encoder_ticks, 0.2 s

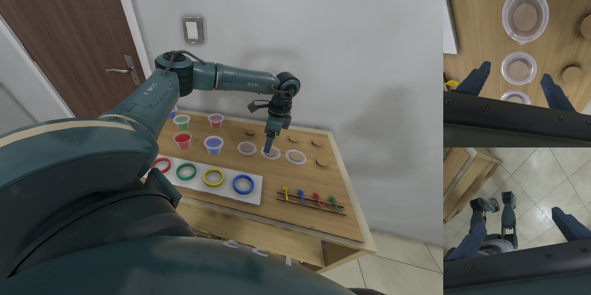R joints 156 63 -113 121 -47 107 -122, 281 -266 337, 0 0 -100, 0 -100 0, 110. L joints 97 42 -104 83 -83 82 -28, 528 247 77, -2 0 -100, 92 38 -2, 85. Torso joints 349. Base. Head 45 43. Camera 88 58 462, 52 52 -68, 71 -71 0
3824,2768,760,3422,1516,3269,663,110,3150,2527,865,2996,1100,2984,1734,85,349,0,0,2048,2561,2538

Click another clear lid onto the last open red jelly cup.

3824,2768,761,3423,1517,3269,664,110,3122,2484,867,2951,1091,2962,1738,85,349,0,0,2048,2560,2538
